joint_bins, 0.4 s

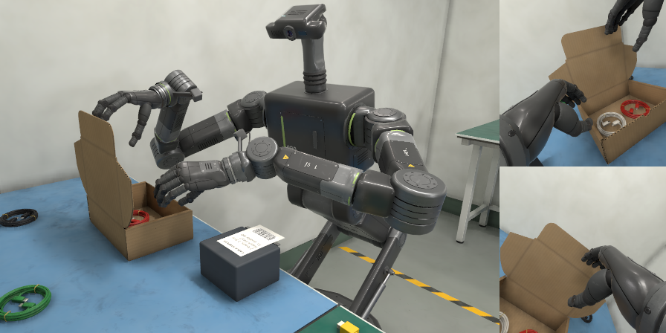R joints 69 35 -26 126 22 -89 38, 580 -194 245, 63 3 -77, 77 4 64, 82, tips 15 -2 125, 21 96 125, 4 95 125, -12 96 122, -27 94 107. L joints 88 39 -77 117 30 -45 81, 556 -20 120, 29 -56 -78, -83 25 -49, 38, tips 15 -22 124, 21 -74 125, 4 -76 125, -12 -76 122, -28 -78 109. Torso joints 163. Base. Camera 1020 668 459, -68 -66 -31, -70 72 0

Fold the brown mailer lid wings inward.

136 118 124 84 116 169 115 218 128 128 128 128 128 128 128 128 128 128 128 128 128 130 127 118 125 128 126 116 130 131 111 127 134 129 128 125 129 128 129 129 128 128 128 128 128 128 128 128 128 128
